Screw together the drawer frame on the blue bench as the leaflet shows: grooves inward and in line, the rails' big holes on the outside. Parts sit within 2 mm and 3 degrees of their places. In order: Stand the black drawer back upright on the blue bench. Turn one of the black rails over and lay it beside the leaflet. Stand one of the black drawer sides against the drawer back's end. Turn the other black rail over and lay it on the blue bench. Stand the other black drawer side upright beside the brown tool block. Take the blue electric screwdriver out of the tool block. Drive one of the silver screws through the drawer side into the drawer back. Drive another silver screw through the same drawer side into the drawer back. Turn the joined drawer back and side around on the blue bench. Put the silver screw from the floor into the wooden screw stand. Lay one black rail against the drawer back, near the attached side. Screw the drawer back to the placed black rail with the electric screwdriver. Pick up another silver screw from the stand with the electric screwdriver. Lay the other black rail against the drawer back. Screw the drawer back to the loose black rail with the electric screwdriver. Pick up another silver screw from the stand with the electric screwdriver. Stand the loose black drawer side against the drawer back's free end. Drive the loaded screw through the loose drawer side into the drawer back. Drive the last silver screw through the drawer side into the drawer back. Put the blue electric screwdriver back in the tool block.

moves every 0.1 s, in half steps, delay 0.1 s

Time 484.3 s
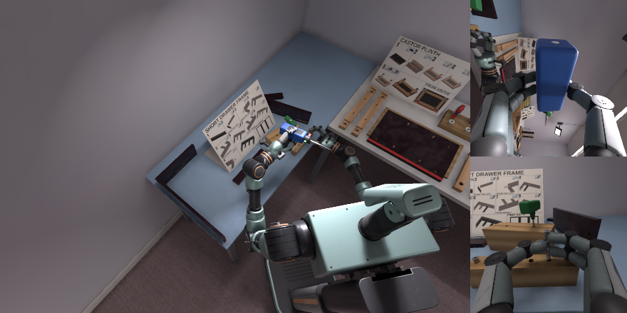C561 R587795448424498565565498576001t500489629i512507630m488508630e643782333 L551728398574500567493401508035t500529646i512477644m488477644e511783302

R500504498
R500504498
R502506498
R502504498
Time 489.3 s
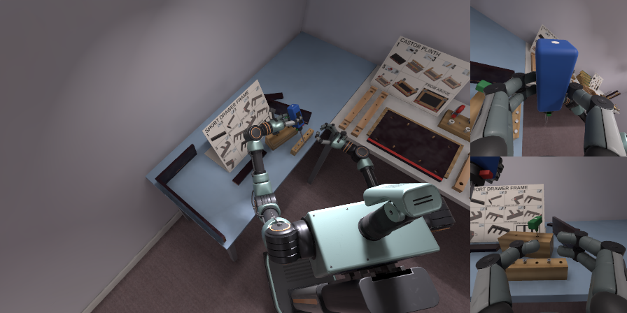C561 R596782441424498565565498576024t500479630i512520630m488520630e653784324 L559746434587516547547441434035t500529646i512477644m488477644e520769334

L557510521558538531500
L556506513554538525500
L544502505541530518500
L531498500529520512500
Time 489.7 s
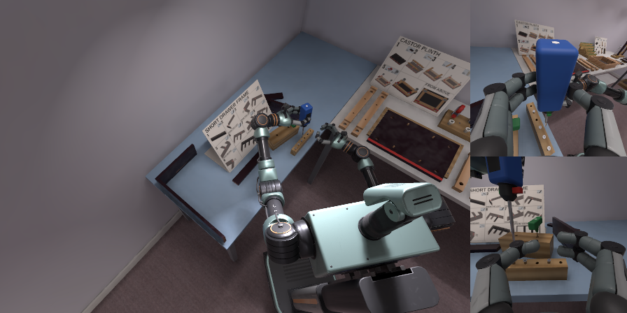C561 R596781441424498565565498576024t500479630i512520630m488520630e654784324 L572749439594521527530488405035t500529646i512477644m488477644e525758345

L512498498515510505500t500459481m500533483
hold
L499496496500500500500
L499496496
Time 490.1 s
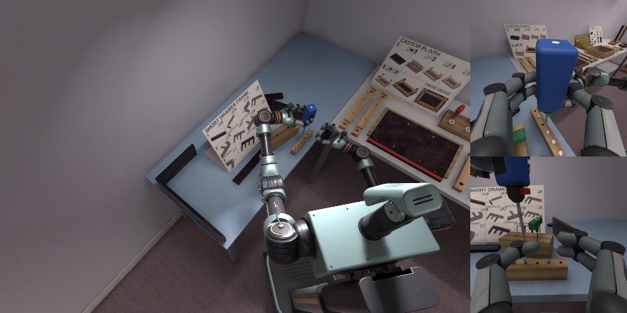C561 R596781440424498565565498576024t500479630i512520630m488520630e654784324 L575749440595522523524498403035t500529646i512477644m488477644e527754349

hold
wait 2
L497496495
hold
hold
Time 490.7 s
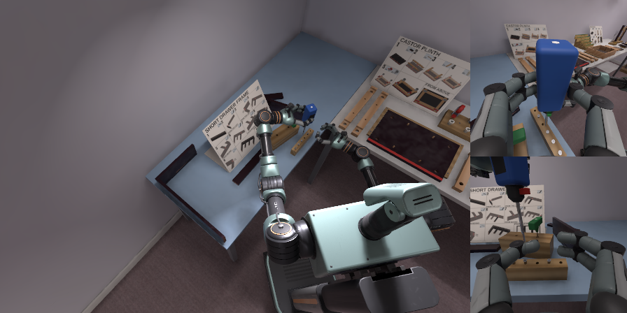C561 R596781440424498565565498576024t500479630i512520630m488520630e654784324 L575749439595522523524498403035t500529646i512477644m488477644e527755348

hold
B501499500
B505492499
B512480499
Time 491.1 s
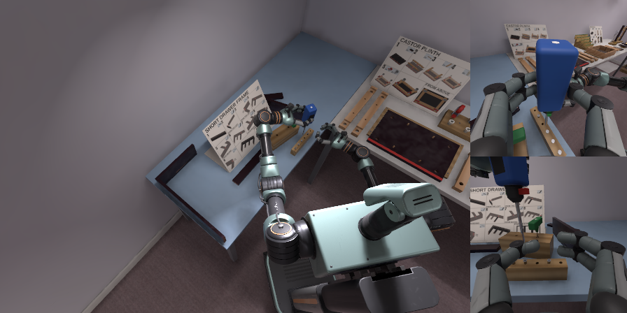C561 R596781441424498565565498576024t500479630i512520630m488520630e654784324 L575749439595522523524498403035t500529646i512477644m488477644e527755348

B517471499
B517473499
B510484499
R496494493
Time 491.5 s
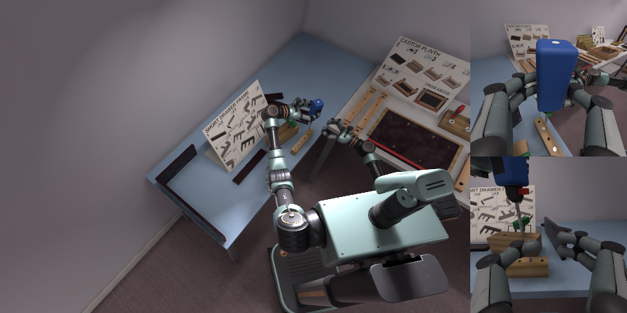C561 R607782450424498565565499576024t500479630i512520630m488520630e662784331 L586750449595523523524497403035t500529646i512477644m488477644e535754356

hold
hold
hold
hold
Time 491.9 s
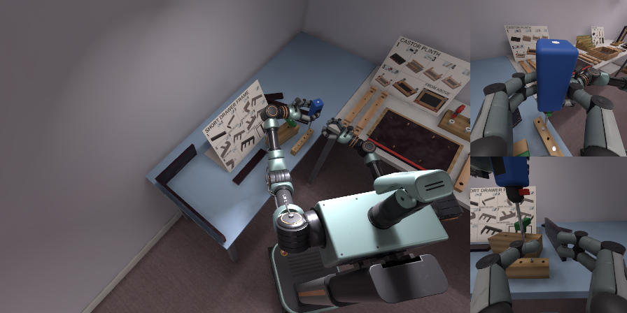C561 R605780447424498565565498576024t500479630i512520630m488520630e663784331 L583749446595522523524498403035t500529646i512477644m488477644e536755356

hold
hold
hold
hold
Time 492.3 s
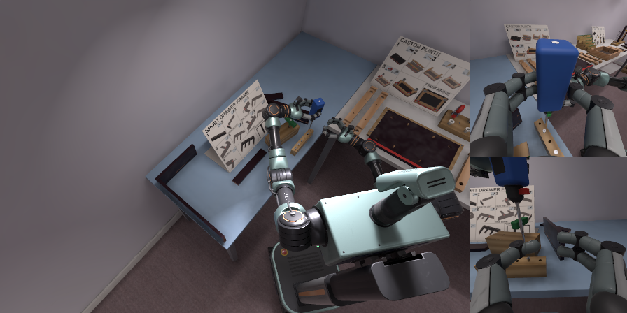C561 R606782449424498565565498576024t500479630i512520630m488520630e663784332 L585749448595523523524498403035t500529646i512477644m488477644e537755357

hold
R513488493 L501504496
R532476485 L501512496
R558460474 L501526494500502500500
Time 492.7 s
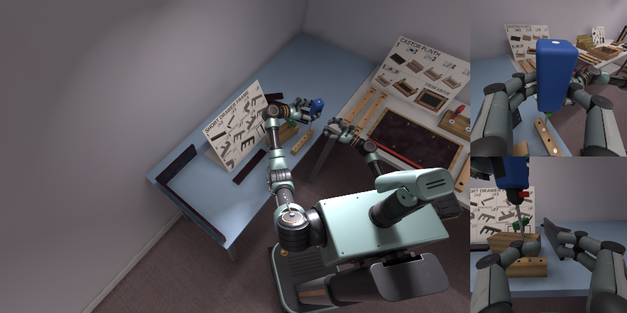C561 R608780448424498565565498576024t500479630i512520630m488520630e664784332 L585750447595522523524498403035t500529646i512477644m488477644e537755357

R574446464 L501532494
R586436460 L501532496
R582438460 L501522496
R561452469 L499510496
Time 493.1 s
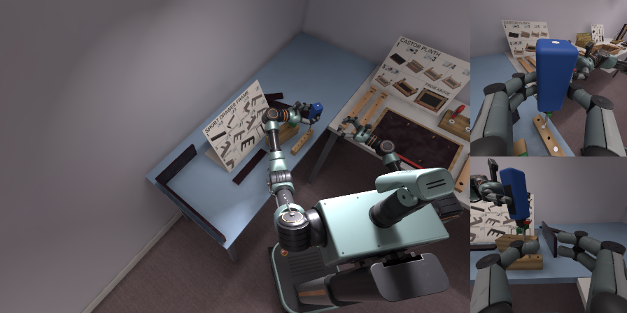C561 R623769441424498565565498576024t500479630i512520630m488520630e683780327 L585757447595522522523498403035t500529646i512477644m488477644e537756356

R539468480
R518482490
L496496499
hold
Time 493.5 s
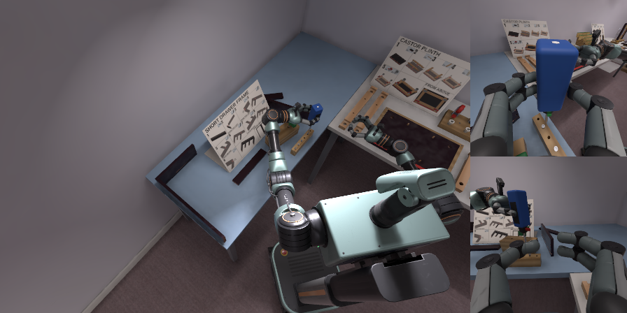C561 R631764438424498565565498576024t500479630i512520630m488520630e698772324 L585758447595522522523498403035t500529646i512477644m488477644e536757355

hold
hold
L502500498
L502504502502500502500
L503508504
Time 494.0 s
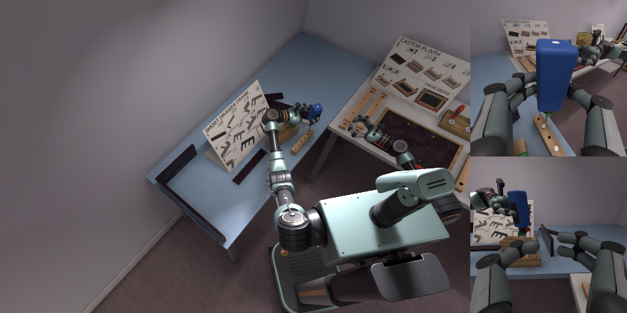C561 R631764438424498565565498576024t500479630i512520630m488520630e698772324 L585758447595522522523498403035t500529646i512477644m488477644e536756356

L503506504
hold
L500496498
hold
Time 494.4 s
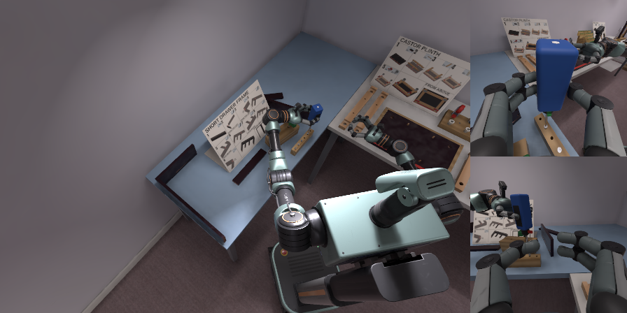C561 R631764438424498565565498576024t500479630i512520630m488520630e698772324 L586760449595523522523499403035t500529646i512477644m488477644e537756356

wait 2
L497498496
R499498496 L497500496
L497502496
L499502496
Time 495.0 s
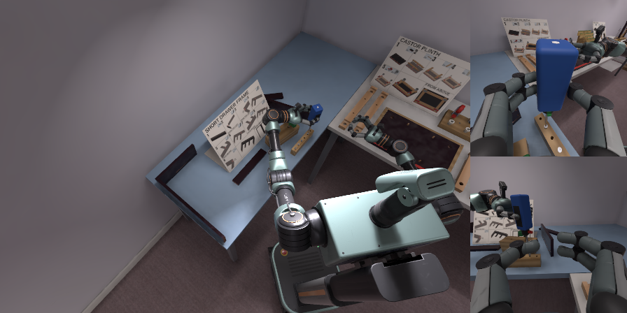C561 R631764438424498565565498576024t500479630i512520630m488520630e698772324 L586761449595523522523499403035t500529646i512477644m488477644e537756356

L499504496
L499506496
L497506496
L497508496
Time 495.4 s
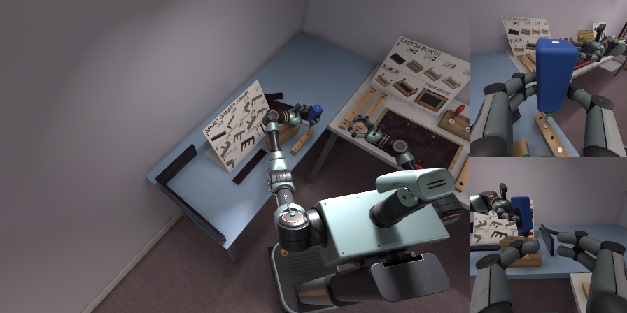C561 R631764438424498565565498576024t500479630i512520630m488520630e698772324 L586762448595523522523499403035t500529646i512477644m488477644e537756356

L497508496
hold
L498508498
hold
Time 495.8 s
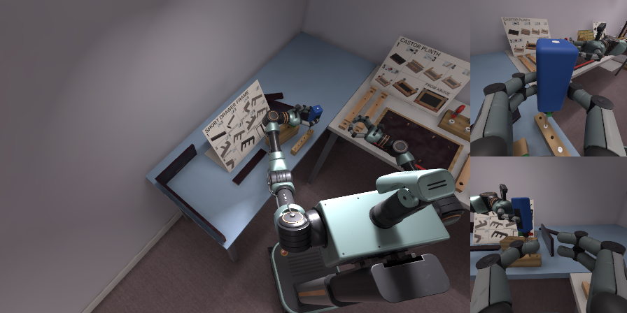C561 R631764438424498565565498576024t500479630i512520630m488520630e698772324 L586762448595522522523499403035t500529646i512477644m488477644e537756356

hold
hold
hold
hold
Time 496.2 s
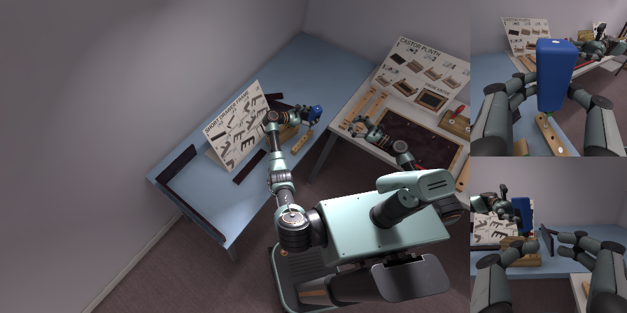C561 R631764438424498565565498576024t500479630i512520630m488520630e698772324 L586762449595522522523499403035t500529646i512477644m488477644e537755356

hold
hold
hold
hold
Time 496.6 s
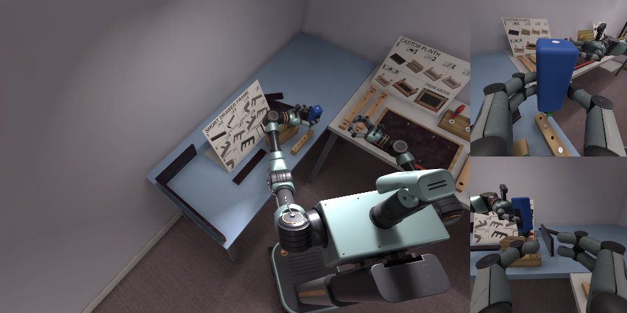C561 R631764438424498565565498576024t500479630i512520630m488520630e698772324 L586762449595522522523499403035t500529646i512477644m488477644e537755356

hold
hold
hold
hold
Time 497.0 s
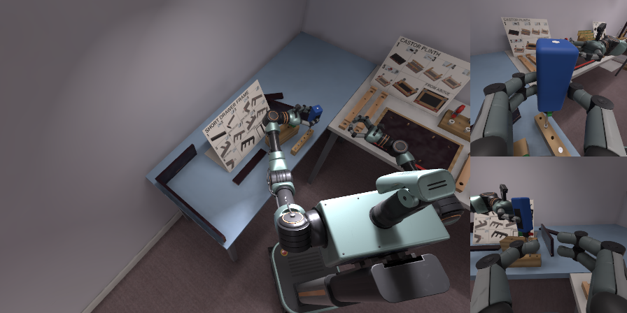C561 R631764438424498565565498576024t500479630i512520630m488520630e698772324 L586762449595522522523499403035t500529646i512477644m488477644e537755356

hold
hold
hold
hold
